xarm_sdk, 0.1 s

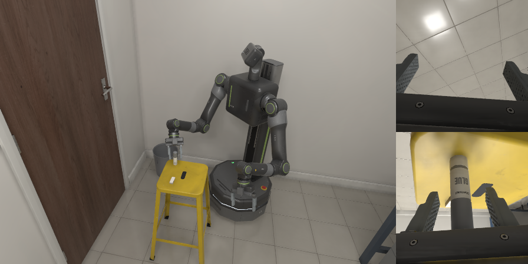R 607 -34 708, 26 59 -76, -91 41 0, 59. L 465 441 638, 19 37 -91, -36 89 29, 110. Camera 1212 1014 1660, -50 -68 -53, -82 57 4
right.set_servo_cartesian([606.5, -34.3, 707.8, -180.0, 40.1, -114.2])
right.set_gripper_position(455)
left.set_servo_cartesian([465.3, 441.2, 637.5, 162.3, 17.5, -163.5])
left.set_gripper_position(850)

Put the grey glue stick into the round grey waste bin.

right.set_servo_cartesian([609.9, -27.4, 699.9, -179.8, 40.1, -114.2])
left.set_servo_cartesian([465.4, 441.1, 637.3, 162.3, 17.5, -163.5])
